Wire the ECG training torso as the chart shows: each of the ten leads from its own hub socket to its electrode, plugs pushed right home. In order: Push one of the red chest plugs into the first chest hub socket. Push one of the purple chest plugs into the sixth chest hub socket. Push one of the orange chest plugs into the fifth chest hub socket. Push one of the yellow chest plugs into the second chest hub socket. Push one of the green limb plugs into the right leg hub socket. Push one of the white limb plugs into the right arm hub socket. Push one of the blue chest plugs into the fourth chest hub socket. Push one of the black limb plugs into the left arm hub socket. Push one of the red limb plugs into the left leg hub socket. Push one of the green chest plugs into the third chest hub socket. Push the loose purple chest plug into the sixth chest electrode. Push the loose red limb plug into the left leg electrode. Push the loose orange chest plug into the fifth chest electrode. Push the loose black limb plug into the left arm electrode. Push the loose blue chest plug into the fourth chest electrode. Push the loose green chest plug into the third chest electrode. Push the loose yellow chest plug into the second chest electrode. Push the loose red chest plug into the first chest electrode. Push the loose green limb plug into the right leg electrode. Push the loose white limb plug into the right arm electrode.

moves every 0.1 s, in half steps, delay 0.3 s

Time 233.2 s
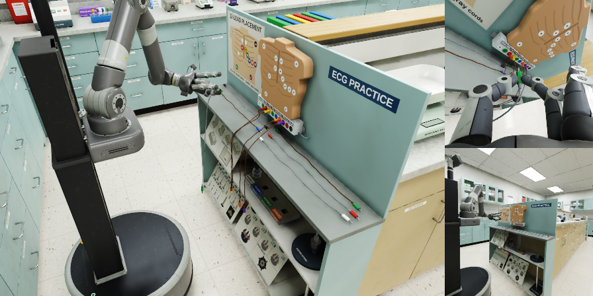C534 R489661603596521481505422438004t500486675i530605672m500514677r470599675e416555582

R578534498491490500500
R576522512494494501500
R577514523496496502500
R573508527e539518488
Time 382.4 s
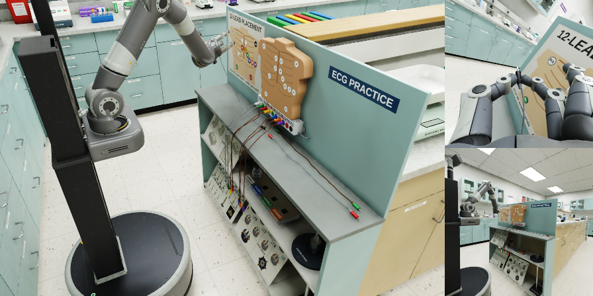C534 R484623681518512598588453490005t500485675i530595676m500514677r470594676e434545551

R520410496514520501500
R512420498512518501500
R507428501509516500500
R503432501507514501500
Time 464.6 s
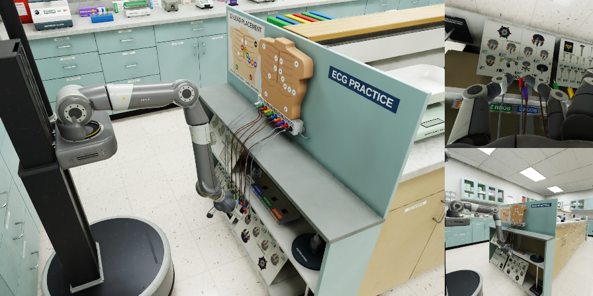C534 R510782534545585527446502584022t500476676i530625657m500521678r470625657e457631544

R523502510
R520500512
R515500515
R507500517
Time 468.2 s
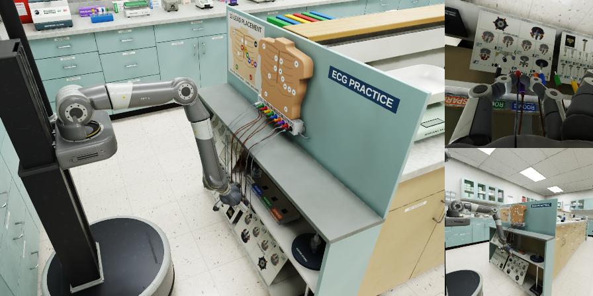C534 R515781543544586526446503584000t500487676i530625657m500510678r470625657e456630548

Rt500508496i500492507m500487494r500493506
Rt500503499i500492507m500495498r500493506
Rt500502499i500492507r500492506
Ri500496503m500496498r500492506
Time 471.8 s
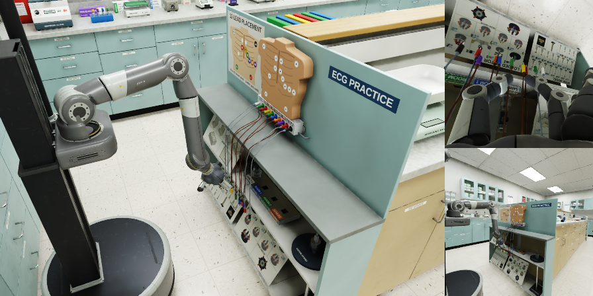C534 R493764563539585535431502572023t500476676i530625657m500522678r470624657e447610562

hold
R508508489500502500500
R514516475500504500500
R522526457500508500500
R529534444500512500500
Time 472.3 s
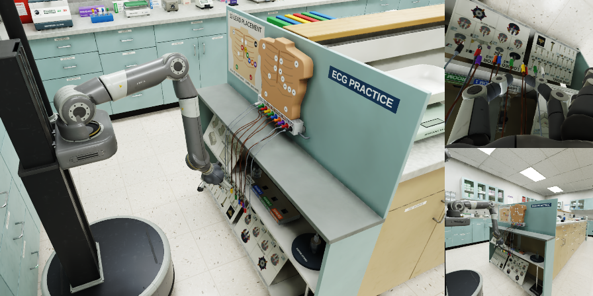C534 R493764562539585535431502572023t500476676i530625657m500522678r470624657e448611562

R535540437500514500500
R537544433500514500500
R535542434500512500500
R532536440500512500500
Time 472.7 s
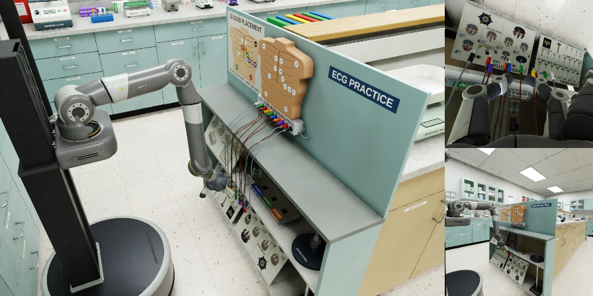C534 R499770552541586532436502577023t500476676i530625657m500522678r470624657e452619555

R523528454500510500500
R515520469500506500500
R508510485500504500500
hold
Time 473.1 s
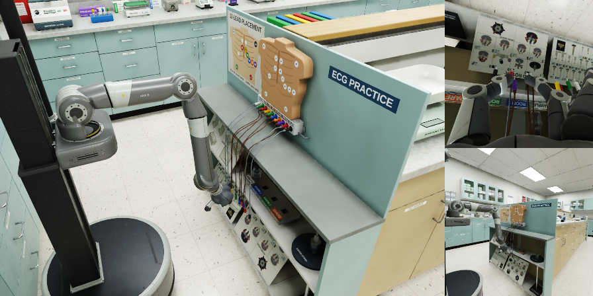C534 R507779538544586528444502583023t500476676i530625657m500522678r470624657e457628545

hold
hold
hold
R513506500502500495500
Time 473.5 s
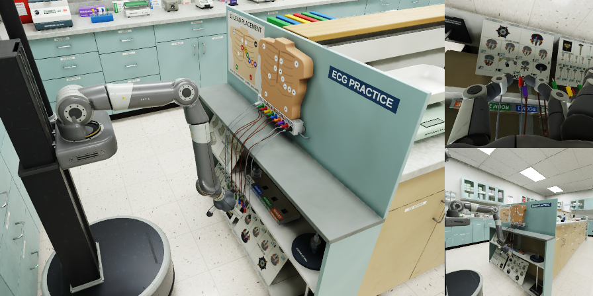C534 R508781535544586527446501584023t500476676i530625657m500522678r470624657e457629544

R527510499503500492500
R530512500503500492500
R528508506503500494500
R525506509
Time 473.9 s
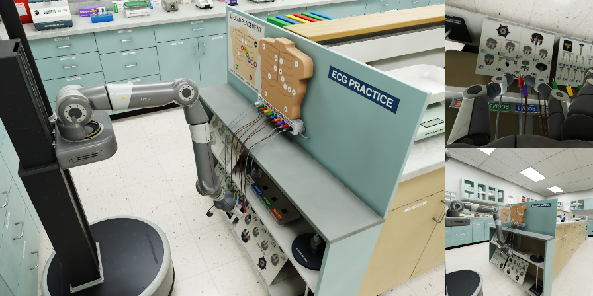C534 R510782535546584528446502584023t500476676i530625657m500522678r470624657e457632543

R520502512499500498500
R515500515
R509498518
R503500519
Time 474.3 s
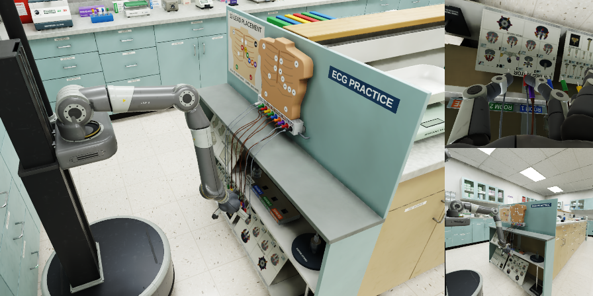C534 R516784537549582529446503584023t500476676i530625657m500522678r470624657e457635542

R499500519
R499500519
R499498516
R499498512
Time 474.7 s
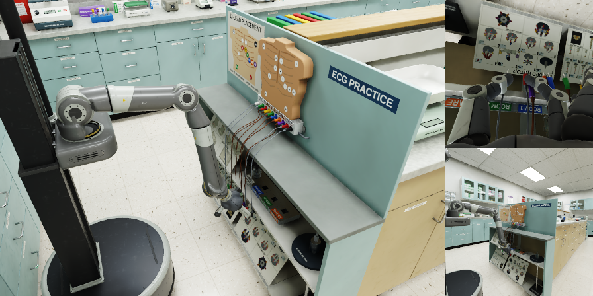C534 R518784541549582529446503584023t500476676i530625657m500522678r470624657e457635545

hold
R500500500
hold
hold
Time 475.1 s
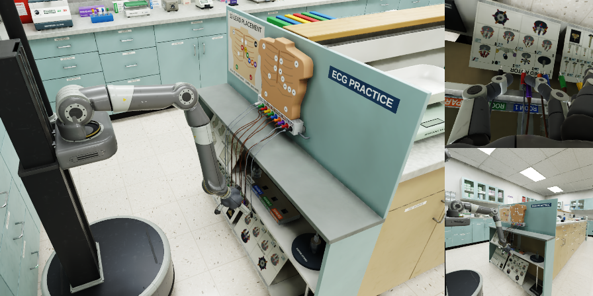C534 R518783544549582529446503584023t500476676i530625657m500522678r470624657e456634546

hold
hold
hold
hold
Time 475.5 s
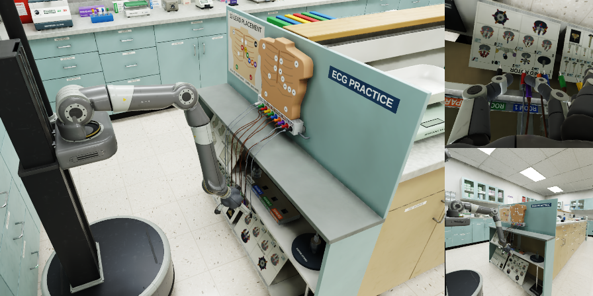C534 R518783544549582529446503584023t500476676i530625657m500522678r470624657e456634546

hold
hold
hold
hold
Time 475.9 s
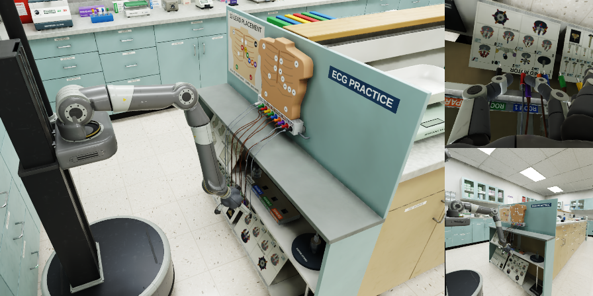C534 R518783544549582529446503584023t500476676i530625657m500522678r470624657e456634546

hold
hold
hold
hold
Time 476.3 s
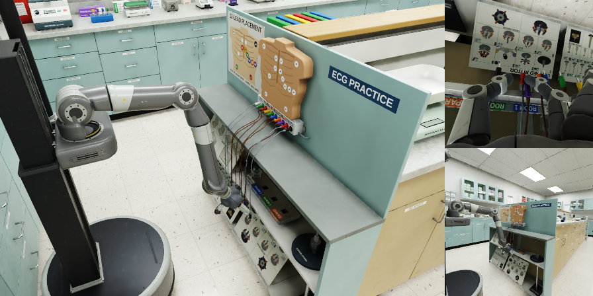C534 R518783544549582529446503584023t500476676i530625657m500522678r470624657e456634546

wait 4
R497500499
R486498491
R476496483
R468494478
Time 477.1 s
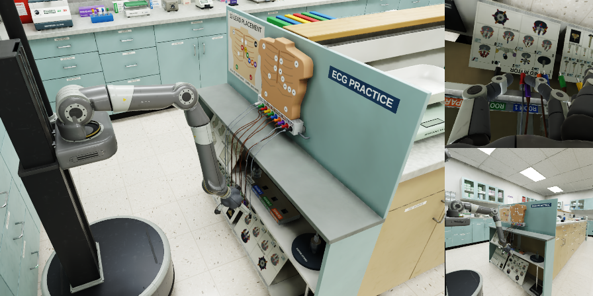C534 R517783543549582529446503584023t500476676i530625657m500522678r470624657e456634546

R463492477
R459488486
R458482502501498502500
R461472529499496503500
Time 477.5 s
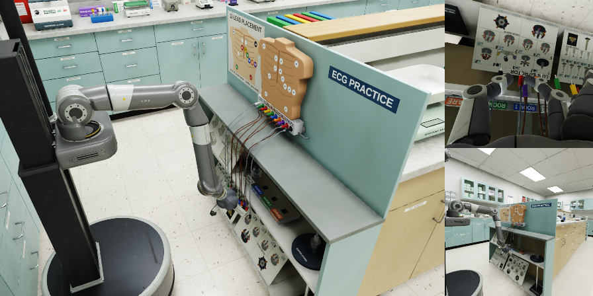C534 R511782539549582529446503584023t500476676i530625657m500522678r470624657e456632546

R462462552499494503500
R464456569498494505500e475450551
R467456574498494505500e470448554
R468456573498494505500e468450551
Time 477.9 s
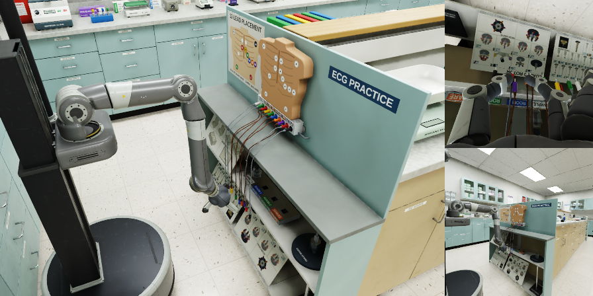C534 R501776545547583530444503582023t500476676i530625657m500522678r470624657e454625551

R471460565497494504500e469452544
R478470552499494503500e476460528
R483480536e484476517
R491488518
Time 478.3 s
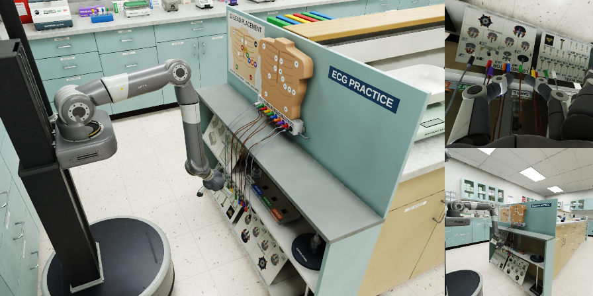C534 R494766560543585531440502580023t500476676i530625657m500522678r470624657e447613563

hold
hold
hold
hold
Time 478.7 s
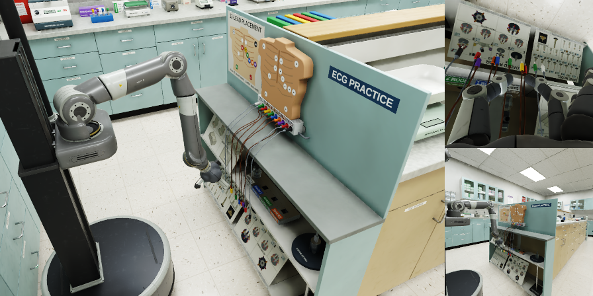C534 R492763565542585531439501579023t500476676i530625657m500522678r470624657e445610565

hold
hold
R510508484
R522516464498502501500
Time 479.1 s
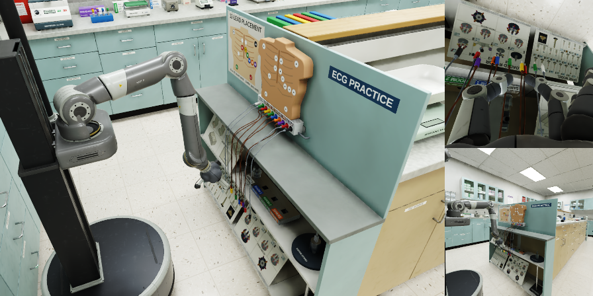C534 R492764565542585531439501579023t500476676i530625657m500522678r470624657e445610565

R534526439499506503500
R541532424501508502500
R545536418500508500500
R544534420500506500500
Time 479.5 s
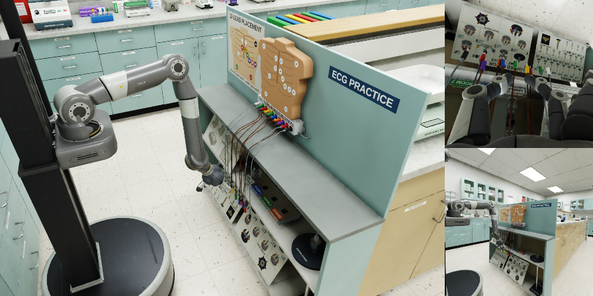C534 R496767558542586530440501580023t500476676i530625657m500522678r470624657e449613560

R535526437500506500500
R523518454
R510510477
hold
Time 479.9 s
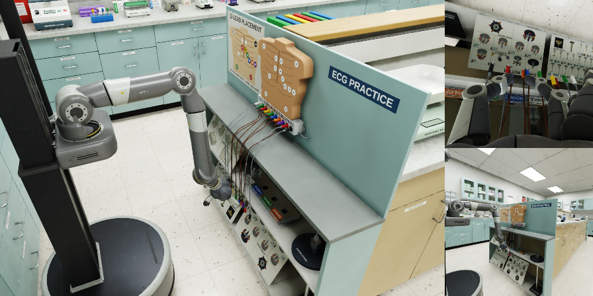C534 R506774541543586528445501583023t500476676i530625657m500522678r470624657e456622548

R500500500500502500500
hold
hold
R499502516496500497500
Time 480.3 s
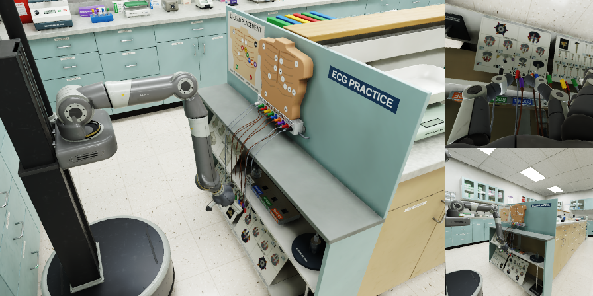C534 R507776538544586528445501584023t500476676i530625657m500522678r470624657e457623545

R499504532495500494500
R501506540494500492500
R502506538494502492500
R509504529495502496500
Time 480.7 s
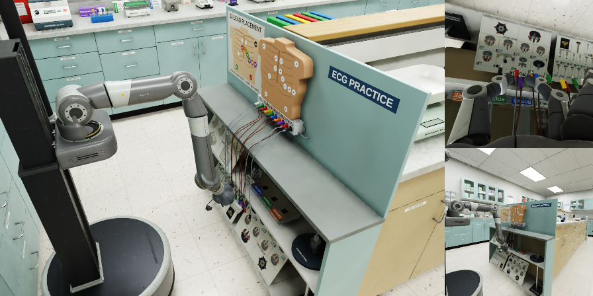C534 R507776542546585526445504584023t500476676i530625657m500522678r470624657e455624550

R517500520
R522500511
R520500508
R520500499
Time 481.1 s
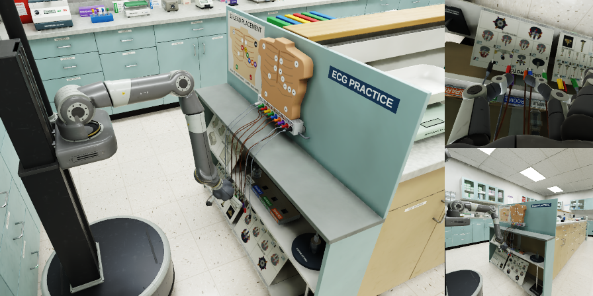C534 R509777548549584523446508584023t500476676i530625657m500522678r470624657e452626557

R518500491
R517500489
R517498493
hold
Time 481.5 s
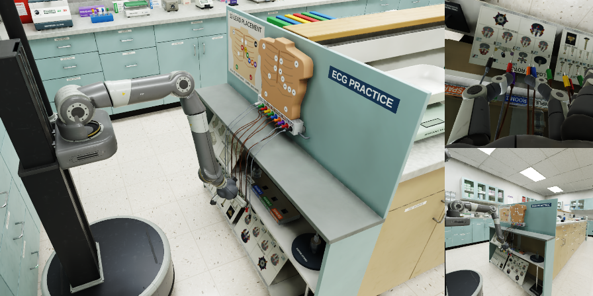C534 R514777548549584523446508584023t500476676i530625657m500522678r470624657e453626555

R504500498
hold
hold
hold
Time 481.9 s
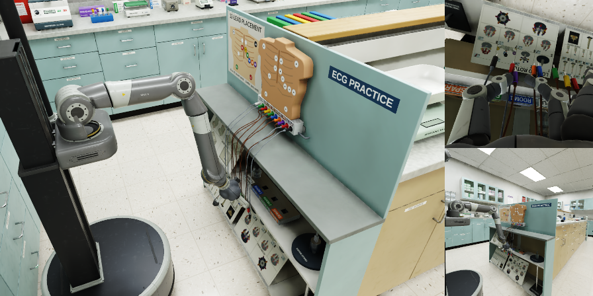C534 R516777547548584523446508584023t500476676i530625657m500522678r470624657e453627553

hold
hold
hold
R502498499t500505500m500496500
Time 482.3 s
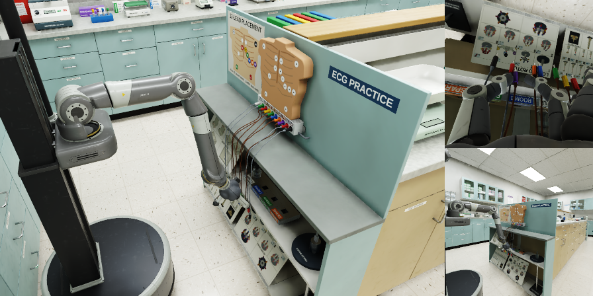C534 R516777547549584523446508584023t500476676i530625657m500522678r470624657e453627553

R505496497498500501500
R507494496499498503500m500496500
R507494496t500505500m500496500
Rt500504500m500496500
Rt500504500m500496500
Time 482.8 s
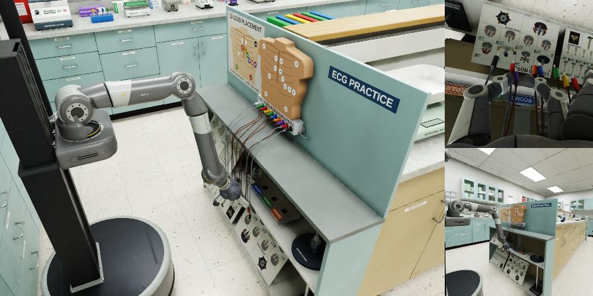C534 R517776547548585522446508584016t500480676i530625657m500519678r470624657e454626552

R500500500t500504500m500496500
Rt500504500m500496500
Rt500505500m500495500
Rt500505500m500495500
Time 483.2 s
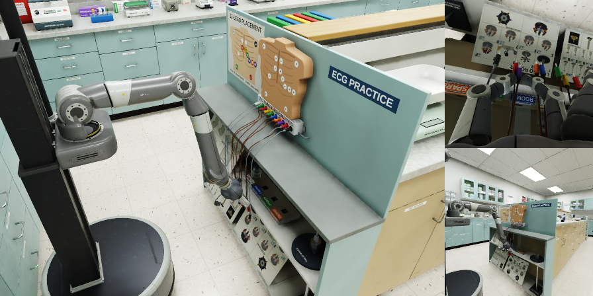C534 R517776546547585523446508583007t500484676i530625657m500515678r470624657e454625552

Rt500505500m500495500
Rt500505500m500495500
Rt500505500m500494500
Rt500506499m500493499
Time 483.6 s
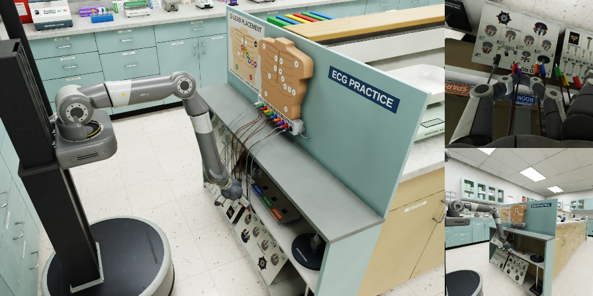C534 R517776546547585523446508583000t500489676i530625657m500510678r470624657e454625551

Rt500512495i500497503m500481491r500497502
Rt500523487i500493506m500465479r500494505
Rt500531481i500493506m500454468r500492506
Rt500530482i500492506m500455469r500492506
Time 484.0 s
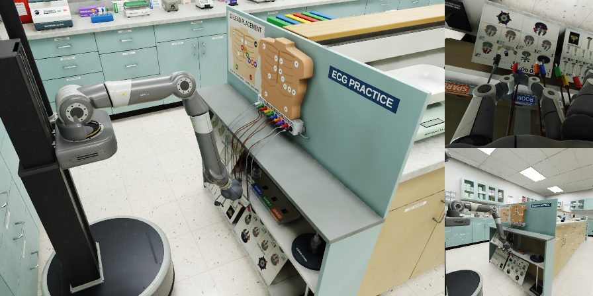C534 R517776546547585523446508583000t500491677i530624657m500509680r470623658e454625551

Ri500492506r500492506
Ri500492506r500492505
Ri500492505r500492505
Ri500492505r500492505
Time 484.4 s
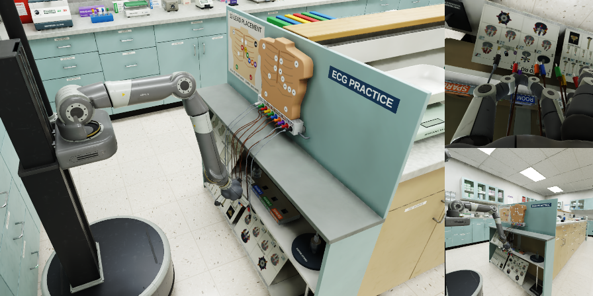C534 R517776546547585523446508583000t500492676i530615665m500508679r470614665e454625551

Ri500492505r500493504
Ri500492505r500493504
Ri500493504r500493504
Ri500496502
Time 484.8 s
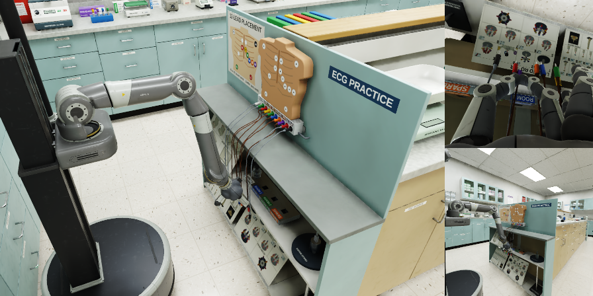C534 R517776546547585523446508583000t500492676i530606671m500508679r470606670e454625551

Ri500498501r500494503
Ri500498501
hold
hold
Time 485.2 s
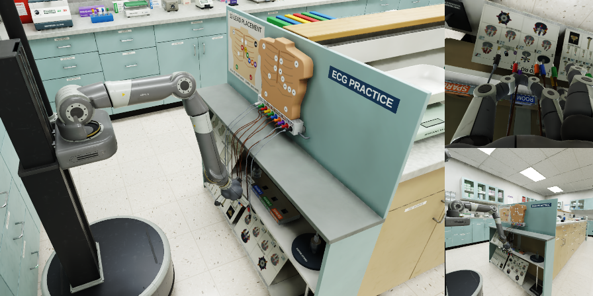C534 R517776546547585523446508583000t500492676i530599675m500508679r470598674e454625551

hold
hold
hold
R488500490501496502500
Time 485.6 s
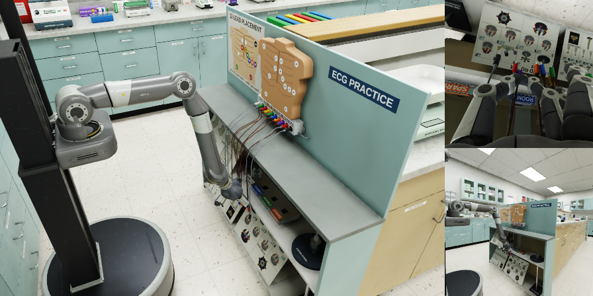C534 R517776546547585523446508583000t500492676i530597676m500508679r470595676e454625551

R475500482502492504500t500522487i500505497m500464477r500505498
R466500479504488503500t500503495i500514491m500487491r500518490
R461502482504486503500t500487499i500521486m500509498r500527483
R458506493504486503500t500485500i500519487m500514499r500520487
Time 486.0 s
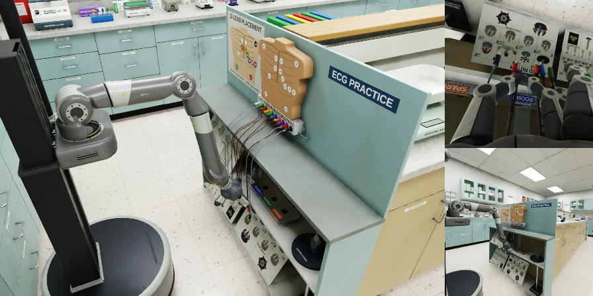C534 R515776544546586525443507582000t500492676i530598675m500508679r470596675e455625550

R454508504504484503500i500515489m500513501r500513490
R460510514502486504500
R472508519502490504500
R485506515
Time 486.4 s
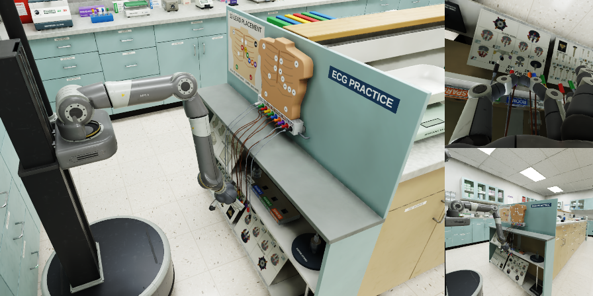C534 R507777542542586531435504576012t500481675i530619662m500517677r470621660e456625547

hold
hold
R500498500
hold
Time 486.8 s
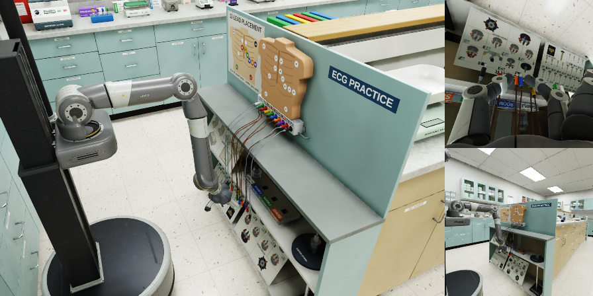C534 R501778545538586534431502572022t500476676i530625657m500521678r470624658e456625548

hold
hold
hold
hold
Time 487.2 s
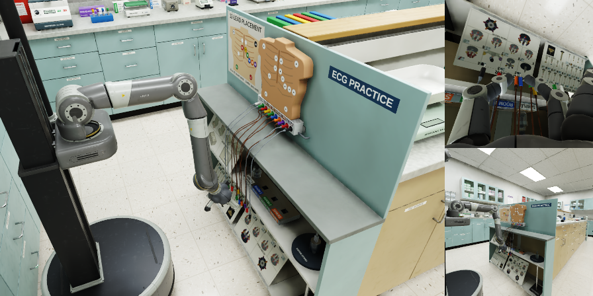C534 R501778545538586534431502572022t500476676i530625657m500521678r470624658e456625548

hold
hold
hold
hold
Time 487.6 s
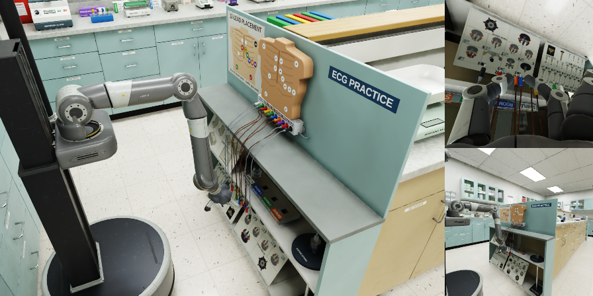C534 R501778545538586534431502572022t500476676i530625657m500521678r470624658e456625548

hold
hold
hold
hold
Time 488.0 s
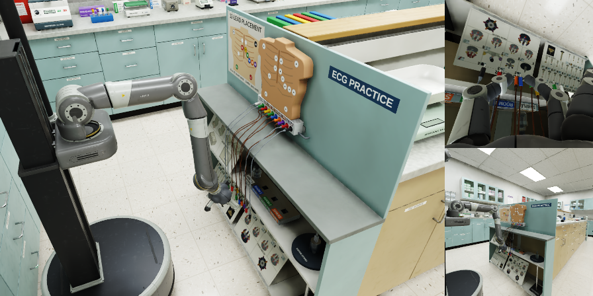C534 R501778545538586534431502572022t500476676i530625657m500521678r470624658e456625548

hold
hold
R511510490
R524522481
